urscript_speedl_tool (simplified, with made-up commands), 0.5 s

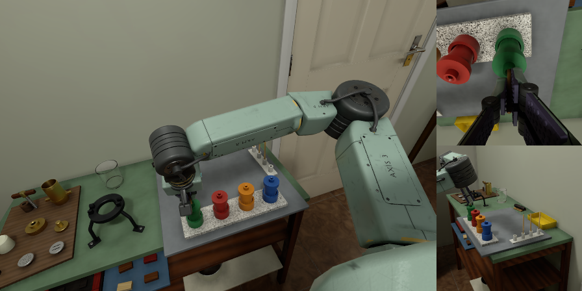R -115 448 380, -6 93 37, -99 0 -16, 4. Base. Camera 596, -5 60 80, 100 8 0

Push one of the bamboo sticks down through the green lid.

speedl(in_tool([-0.001, 0.000, -0.002, 0.00, 0.01, 0.00]), a=5)
rq_move(214)
set_base([0.000, 0.000, 0.000])
